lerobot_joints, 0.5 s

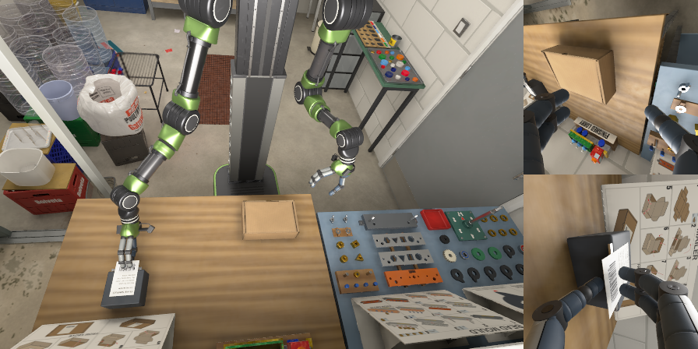R joints 40 21 50 22 -51 -49, 630 -542 878, 93 -4 -37, 37 -2 93, 18, tips 0 -17 146, 12 18 147, -12 17 147. L joints 10 -15 121 -5 -83 -102, 440 215 985, 30 -52 -80, 23 86 -46, 91, tips 0 51 146, 12 -58 147, -12 -58 147. Torso joints 767. Base. Camera 921 -222 1853, -54 18 -82, 14 98 12
{"right_j1.pos": 40.4, "right_j2.pos": 21.0, "right_j3.pos": 50.3, "right_j4.pos": 22.2, "right_j5.pos": -50.6, "right_j6.pos": -48.7, "right_grip.pos": 14, "right_thumb_x.pos": 0.0, "right_thumb_y.pos": -17.2, "right_thumb_z.pos": 145.7, "right_index_x.pos": 11.5, "right_index_y.pos": 17.9, "right_index_z.pos": 146.9, "right_middle_x.pos": -11.5, "right_middle_y.pos": 17.5, "right_middle_z.pos": 146.9, "left_j1.pos": 10.3, "left_j2.pos": -14.9, "left_j3.pos": 121.3, "left_j4.pos": -4.8, "left_j5.pos": -82.9, "left_j6.pos": -101.7, "left_grip.pos": 72, "left_thumb_x.pos": 0.0, "left_thumb_y.pos": 50.8, "left_thumb_z.pos": 145.7, "left_index_x.pos": 11.5, "left_index_y.pos": -57.9, "left_index_z.pos": 146.8, "left_middle_x.pos": -11.5, "left_middle_y.pos": -57.5, "left_middle_z.pos": 146.7, "t1.pos": 767.2, "forward.pos": 0.0, "left.pos": 0.0, "turn_left.pos": 0.0}

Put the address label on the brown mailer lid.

{"right_j1.pos": 40.4, "right_j2.pos": 21.0, "right_j3.pos": 50.4, "right_j4.pos": 22.2, "right_j5.pos": -50.6, "right_j6.pos": -48.7, "right_grip.pos": 0, "right_thumb_x.pos": 0.0, "right_thumb_y.pos": -8.1, "right_thumb_z.pos": 145.3, "right_index_x.pos": 11.5, "right_index_y.pos": 4.5, "right_index_z.pos": 145.1, "right_middle_x.pos": -11.5, "right_middle_y.pos": 3.6, "right_middle_z.pos": 144.8, "left_j1.pos": 10.3, "left_j2.pos": -14.9, "left_j3.pos": 121.3, "left_j4.pos": -4.8, "left_j5.pos": -82.9, "left_j6.pos": -101.7, "left_grip.pos": 72, "left_thumb_x.pos": 0.0, "left_thumb_y.pos": 51.3, "left_thumb_z.pos": 145.5, "left_index_x.pos": 11.5, "left_index_y.pos": -57.5, "left_index_z.pos": 146.9, "left_middle_x.pos": -11.5, "left_middle_y.pos": -57.0, "left_middle_z.pos": 146.7, "t1.pos": 767.2, "forward.pos": 0.0, "left.pos": -0.1, "turn_left.pos": 0.0}
